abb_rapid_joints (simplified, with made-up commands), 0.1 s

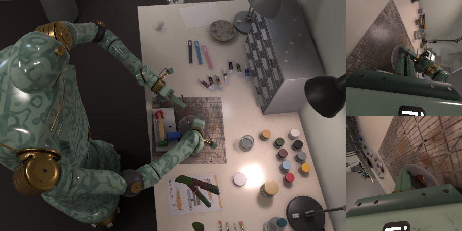R joints 58 2 -58 49 87 -50 -123, 612 79 17, 27 69 -67, -24 -63 -74, 0. L joints 30 45 -52 109 16 -31 113, 538 145 69, 76 -48 -43, 11 -56 82, 4. Torso joints 286. Base. Camera 422 -522 1354, 5 43 -90, 100 -6 3
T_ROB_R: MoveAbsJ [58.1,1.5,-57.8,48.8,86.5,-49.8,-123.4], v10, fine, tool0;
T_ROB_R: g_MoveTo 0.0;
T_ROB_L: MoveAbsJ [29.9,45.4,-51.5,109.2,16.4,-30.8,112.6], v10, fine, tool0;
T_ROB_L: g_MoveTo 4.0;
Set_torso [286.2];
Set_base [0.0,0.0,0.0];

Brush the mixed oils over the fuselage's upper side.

T_ROB_R: MoveAbsJ [58.2,0.7,-57.8,46.8,86.8,-49.9,-124.3], v80, fine, tool0;
T_ROB_L: MoveAbsJ [31.8,42.5,-52.7,107.7,17.7,-33.1,111.9], v150, fine, tool0;
T_ROB_L: g_MoveTo 0.0;
